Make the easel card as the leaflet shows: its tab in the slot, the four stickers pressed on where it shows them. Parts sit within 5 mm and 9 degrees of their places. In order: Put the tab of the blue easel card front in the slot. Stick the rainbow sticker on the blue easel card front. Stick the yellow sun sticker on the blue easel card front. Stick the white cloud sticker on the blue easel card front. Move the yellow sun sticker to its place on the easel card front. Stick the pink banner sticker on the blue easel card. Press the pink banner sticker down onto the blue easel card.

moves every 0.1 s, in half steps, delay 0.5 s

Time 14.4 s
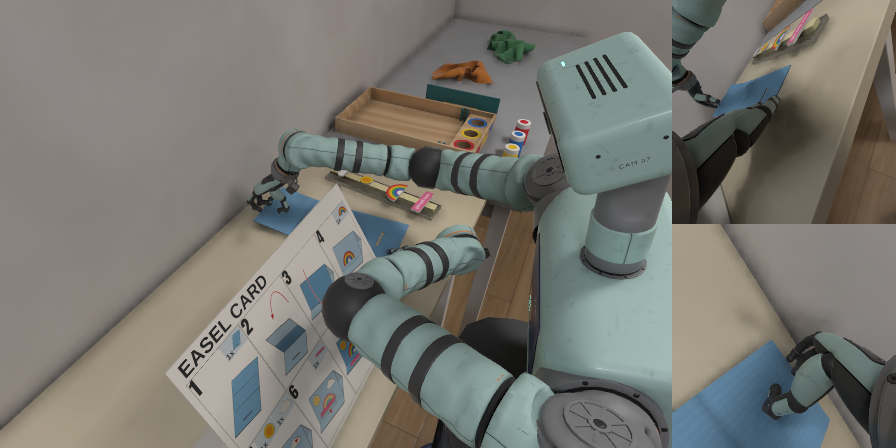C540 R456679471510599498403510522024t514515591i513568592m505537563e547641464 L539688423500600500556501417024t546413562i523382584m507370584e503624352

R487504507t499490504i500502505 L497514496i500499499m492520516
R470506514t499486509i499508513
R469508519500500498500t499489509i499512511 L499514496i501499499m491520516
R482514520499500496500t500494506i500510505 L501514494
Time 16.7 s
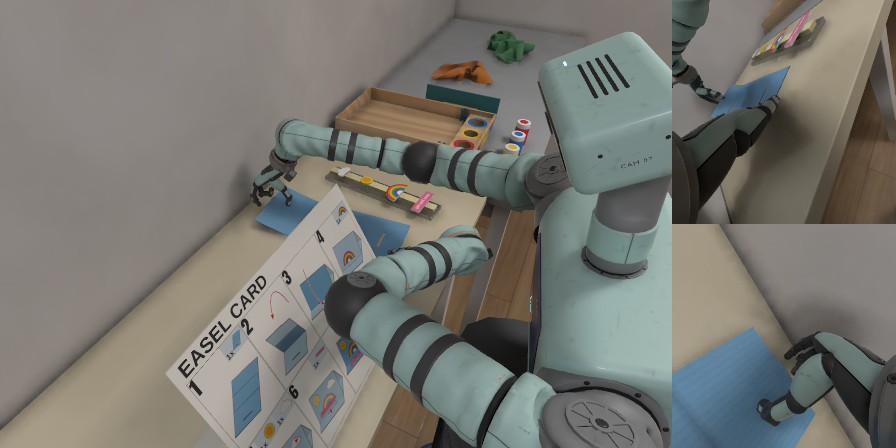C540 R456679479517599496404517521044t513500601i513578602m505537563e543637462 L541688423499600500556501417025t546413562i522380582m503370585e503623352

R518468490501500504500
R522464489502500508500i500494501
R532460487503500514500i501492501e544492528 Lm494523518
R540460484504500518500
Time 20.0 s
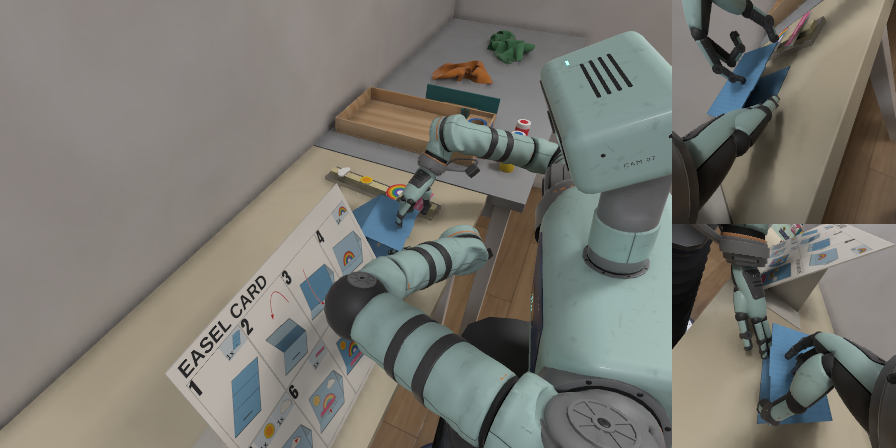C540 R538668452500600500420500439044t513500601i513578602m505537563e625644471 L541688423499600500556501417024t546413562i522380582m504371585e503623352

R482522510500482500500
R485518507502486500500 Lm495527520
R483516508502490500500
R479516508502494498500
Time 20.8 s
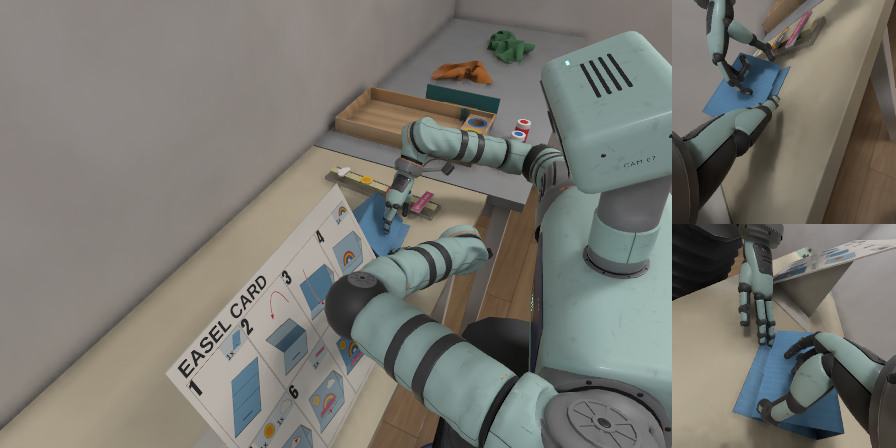C540 R530676457500600499439499420045t513500601i513579602m505537563e612647475 L541688423499600500556501417024t546413562i522380582m503371586e503623352

R496500503
R502492500i496500499
R506484499502502500500 Lm497527520
R509480496i497500499
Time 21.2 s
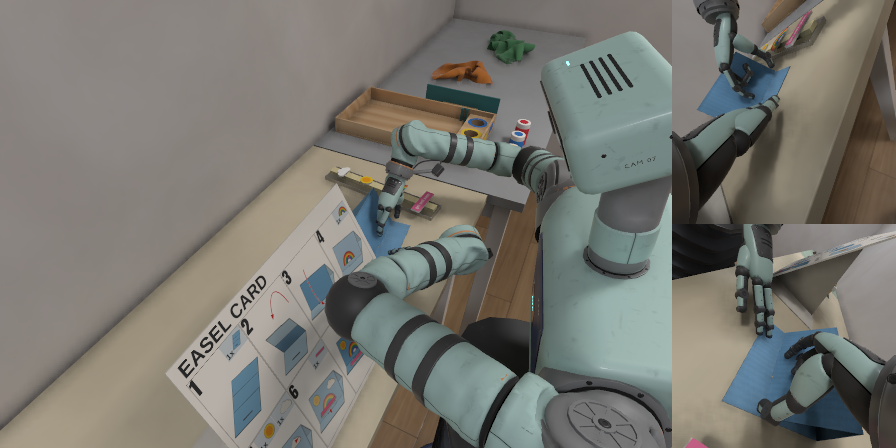C540 R526679459500600499442499418045t513500601i514579602m505537563e607649475 L541688423499600500556501417024t546413562i522380582m503371585e503624352

R511480494i500501500
R507486494i501500500
Ri502500500 Lm497527520
hold
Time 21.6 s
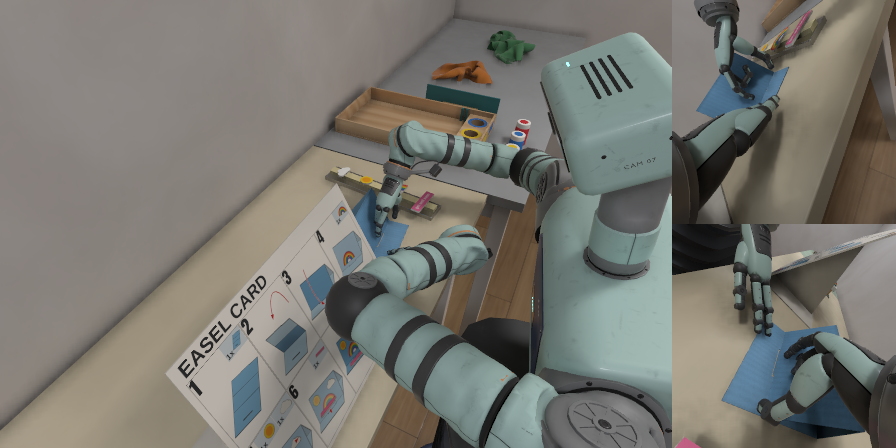C540 R525679459500600499442500418044t513500601i513579602m505537563e606649475 L540688423499600500556501417024t546413562i522380582m503371585e503624352

Lm498528520
R502492498 L499514494
R505472497 L491510498
R512452498 L484506501
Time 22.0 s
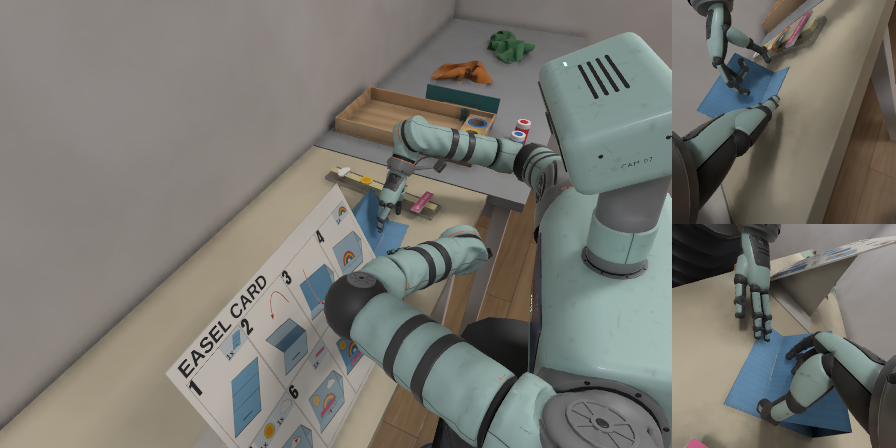C540 R527675459500600500442500419045t513500601i511579602m505537563e608647476 L540688423499600500556501417024t546413562i522380582m503371585e503624352

R513438502 L477508507
R510432510 L471510510m495523516
R508426519e500454512 L470498512m494520514
R509424523 L473482518
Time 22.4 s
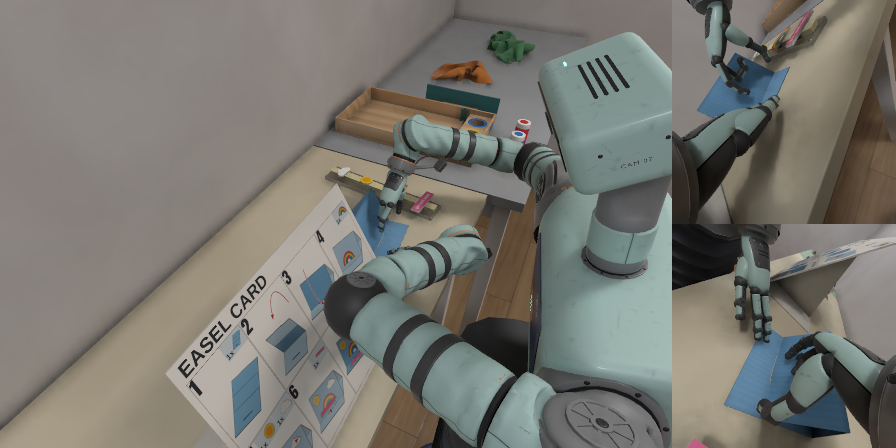C540 R527674459500600500442500419045t513500601i513578601m505537563e608646476 L540688423499600500556501417024t546413562i522380582m504372586e503623352

R508436519 L477472519m496518511
R506452511 L482464514m497511506e504462507
R506472501 L492452500m498503502e499442504
L501442484m501486491e493444495
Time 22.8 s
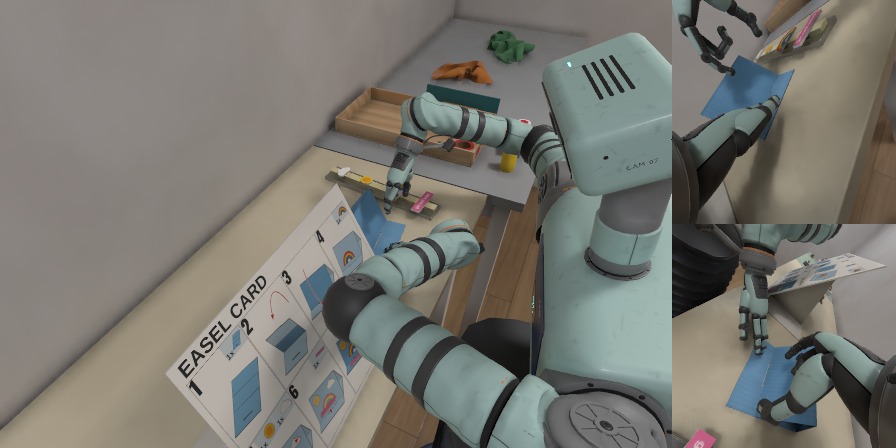C540 R530660460500600500442500419045t513500601i513578601m505537563e610637479 L536686426499600500556501417020t546413562i522380582m504380594e502623351

L506434468m503481487
R502498498 L510430461m503482487
L509442465m502491493
L507456474m501492492
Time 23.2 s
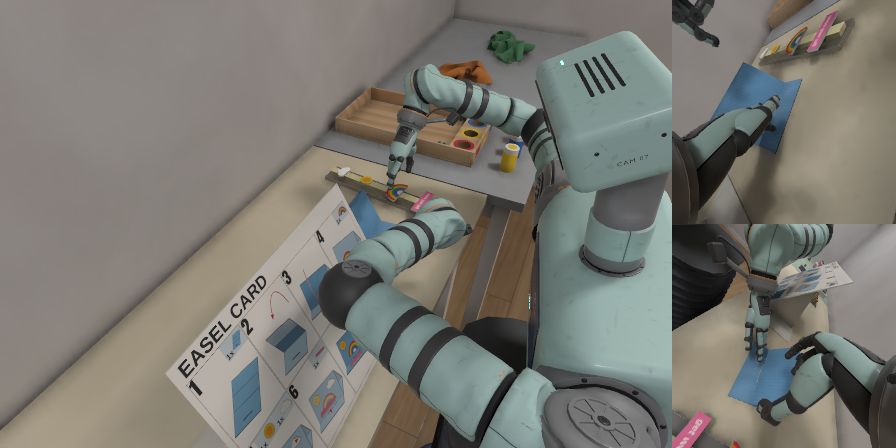C540 R531648464500600500442500419045t513500601i513578601m505537563e611628480 L531679430502600496557496418011t546413562i522380582m500398606e502618352

L503476485m501494494
hold
Lm500498498
L502498498
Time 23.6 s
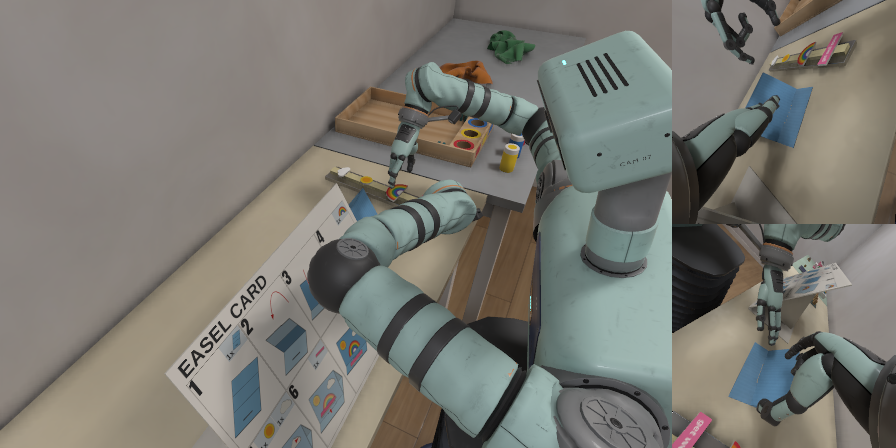C540 R531648464500600500442500419045t513500601i513578601m505537563e611627481 L533665423503600496557495418021t546413562i522380582m503378593e499605349

hold
B497495505
B493487513
B488478521
B483469529
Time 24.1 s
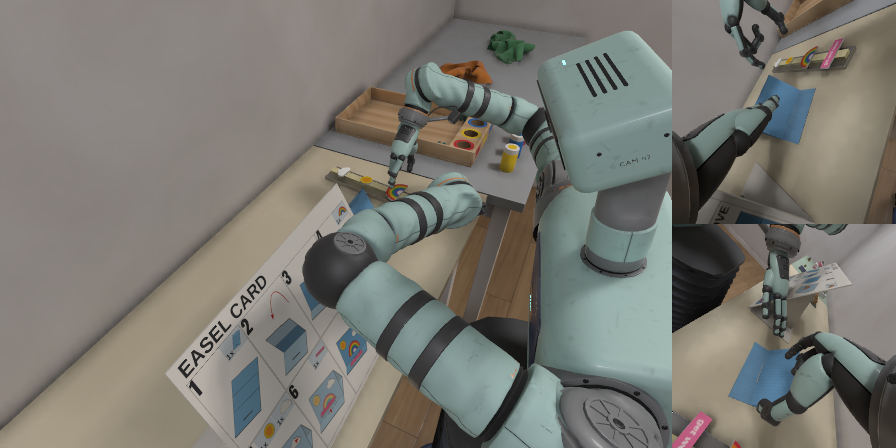C540 R531648464500600500442500419045t513500601i513578601m505537563e611627480 L533661421503600496557495418024t546413562i522380582m504372586e498601347

B479461537
B476454543
B473449548
B471445552
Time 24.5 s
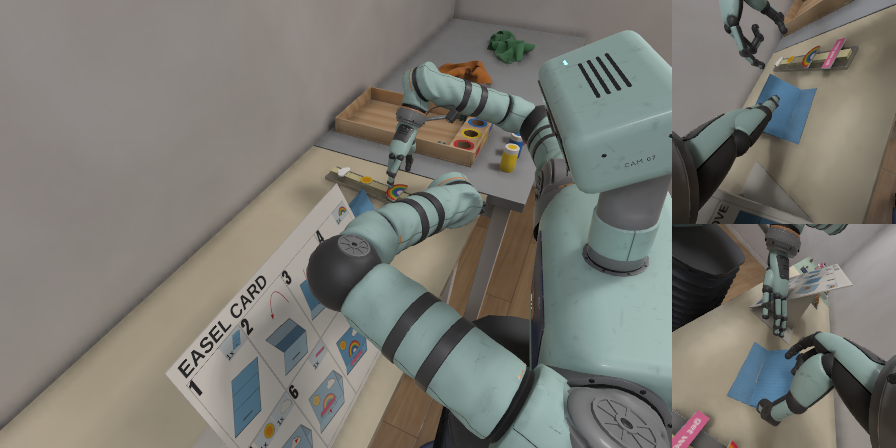C540 R531648464501600500444500417045t513500601i513578601m505537563e611627483 L534661421503600496559495420024t546413562i522380582m504371586e500601347

B470442554
B471442555
B471442554
B472445552
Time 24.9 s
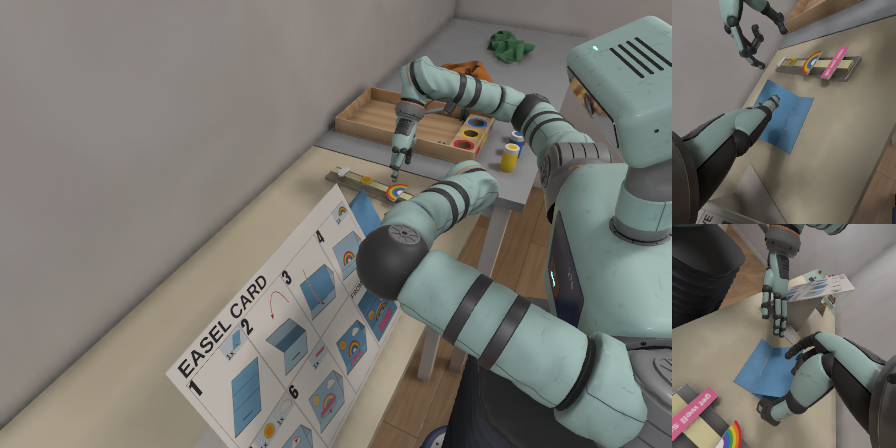C540 R532648472500600500454500411045t513500601i513578601m505537563e609627497 L540661429504600496568495427024t546413562i522380582m504371586e514601351

B473449548
B476454543
B479461537
B483468530
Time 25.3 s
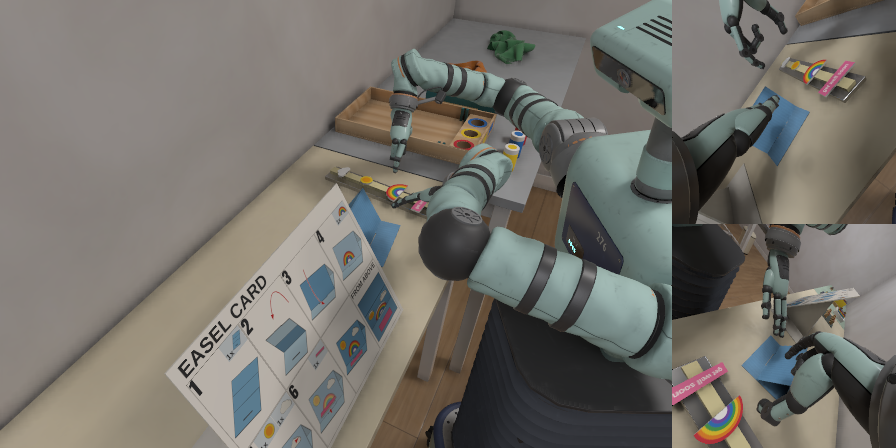C540 R532648481500600500470500405045t513500601i513578601m505537563e603627519 L547661441504600497580495440024t546413562i522380582m504371586e534601358

B488477522
B493486514
hold
hold
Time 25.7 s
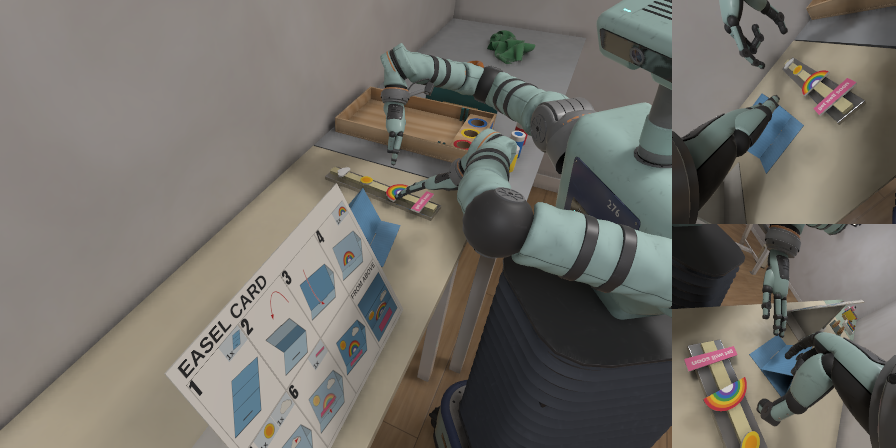C540 R530648489500600500484500401045t513500601i513578601m505537563e595627537 L551661452504600497587495452024t546413562i522380582m504371586e550601368

hold
hold
hold
hold
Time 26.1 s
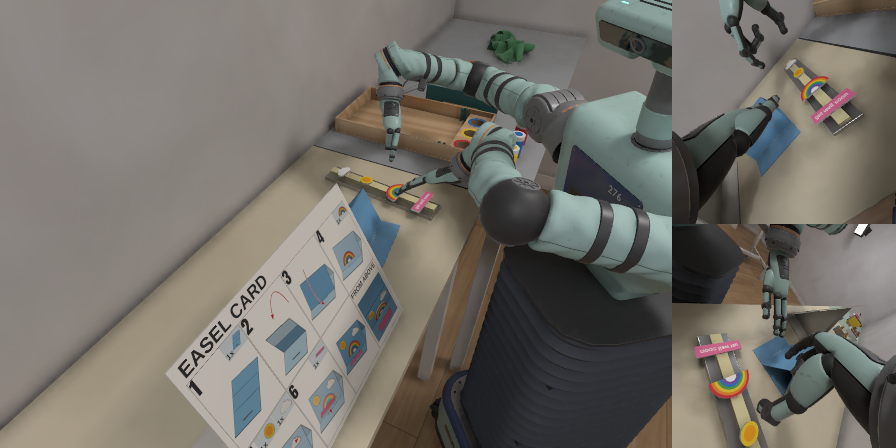C540 R529648493501600500490500401045t513500601i513578601m505537563e589627546 L552661456505600497590495457024t546413562i522380582m504371586e557601373

hold
hold
hold
hold
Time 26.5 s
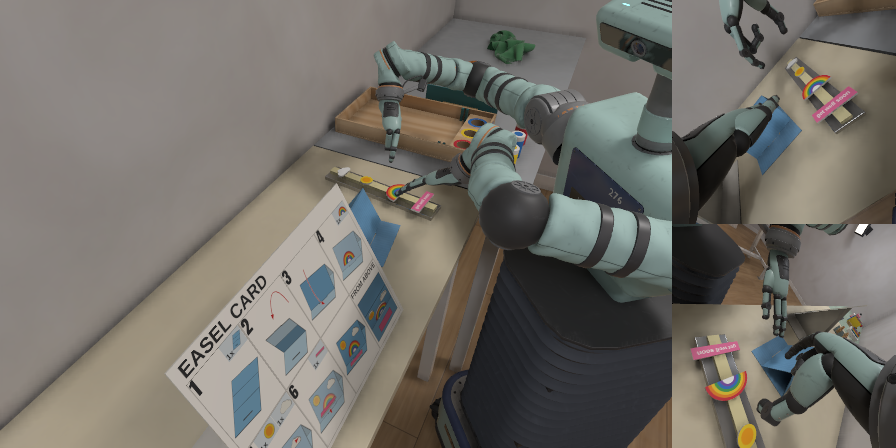C540 R529648492501600500490500401045t513500601i513578601m505537563e589627546 L551661455505600498590495457024t546413562i522380582m504371586e557601374

R500478473494506500500 L496502488499508497500
R498454441485514499500 L487506477496516494500
R497434413479520499500 L478510463494522492500
R498424403475522500500 L476510456494524492500
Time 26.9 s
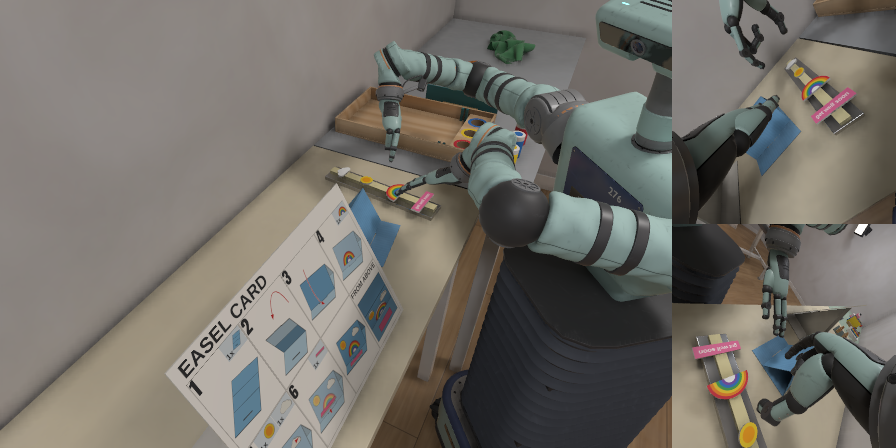C540 R529648492501600500490500401045t513500601i513578601m505537563e589627546 L551661455505600498590495457024t546413562i522380582m504371586e557601374

R502448435483514501500e486478498 L485506470497516495500
R505480478492504499500e505470504
R505482485492504499500t500502497i500496495e509468505 L499500496498504499500
R507448446482516503500t500505494i500495494e493462496 L488504477499516497500
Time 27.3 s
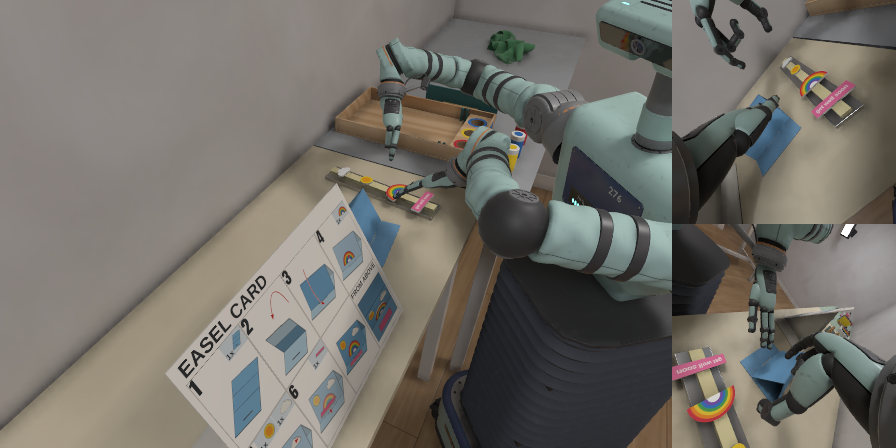C540 R528642483501600493483493402045t513500601i513579601m505537563e587625545 L549663452507600495586491450024t546413562i522380582m504371586e556603370

R508416406475526506500t500505494i500495494 L475510454499528496500
R507404395470528509500t500504494i500495494 L471514442501530496500
R507402401467528512500t500504495 L471516440503530497500
R505402415467526517500t500503500i500498500 L474516445504530501500
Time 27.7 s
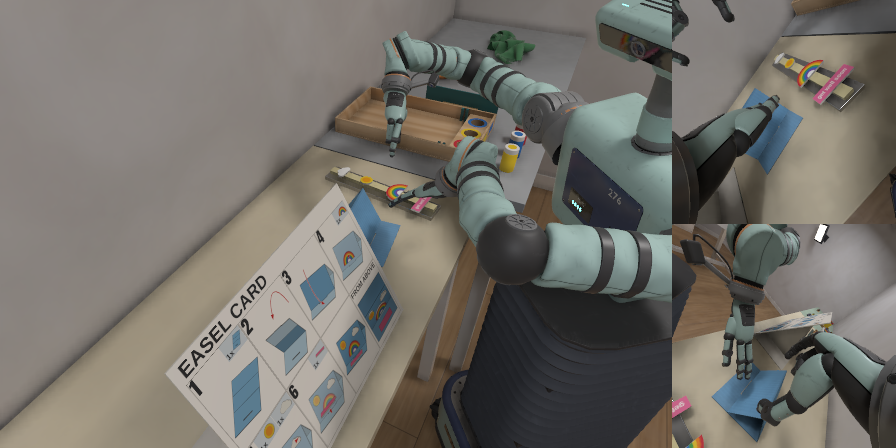C540 R528633471500598482474483405044t513500601i513578601m505537563e584619545 L546664447510599492580487441024t546413562i522380582m504371586e555606363

R502404429466524520500t500501499i500500499 L474518450507530504500
R498404442464520526500t500503499i500498499 L475522448506528506500
R493406451465516531500t501508498i501493498m500500498 L476526450506524508500
R489412463467512536500t501512498i502489498m500500497 L483528461506518506500
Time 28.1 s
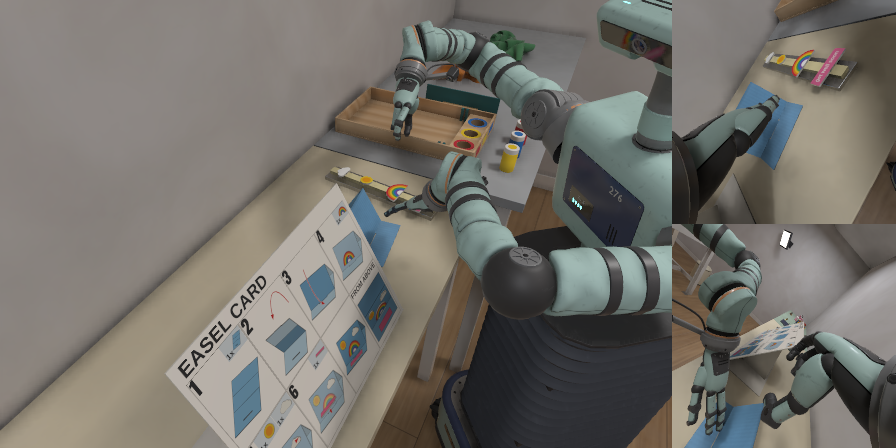C540 R528615452491593465458465416034t513506594i513570593m505537563e582608543 L541667437511599490566485427024t546413562i522380582m504371586e555612352

R488420473470508539500t500498499i500502500m501500500 L490524473504512506500
R488432486474502540500m500500501 L496512486
R489446494479496539500 L500504494501502503500
R492462499485492539500
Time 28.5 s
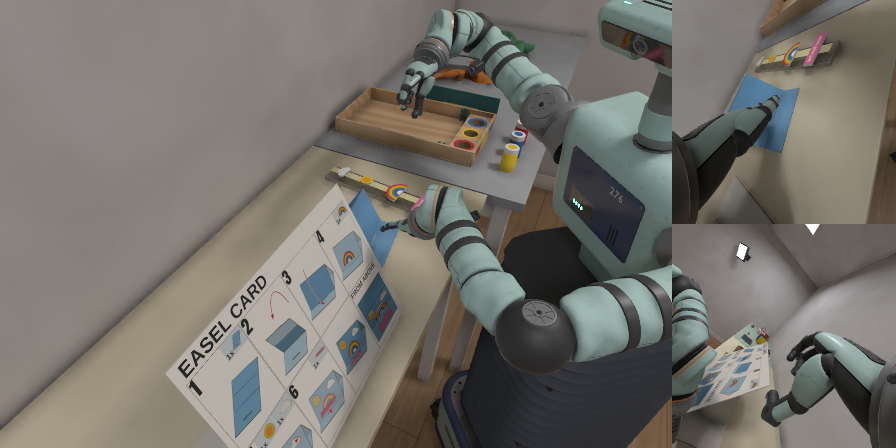C540 R527594437469579447454439436030t513510592i513568592m505537563e580595540 L534672426506600493549491413024t546413562i522380582m504371586e558620338

R493478502489488539500
R495494503495484536500
R497508503502482532500
R501524504507478530500
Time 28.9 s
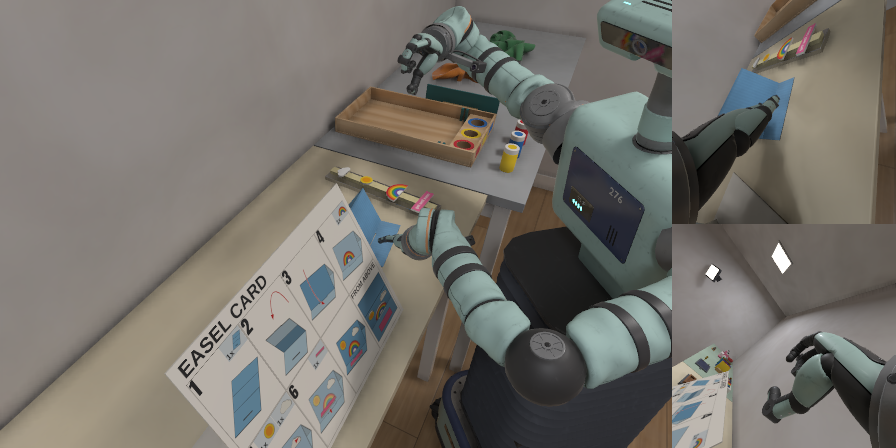C540 R523578432448555435473417452028t513511591i513568591m505537562e572600538 L532677421502600495543495410024t546413562i522380582m504371586e561626332

R504536506510476528500
R508548509515474526500
R509562511520472521500
R510576514526470517500
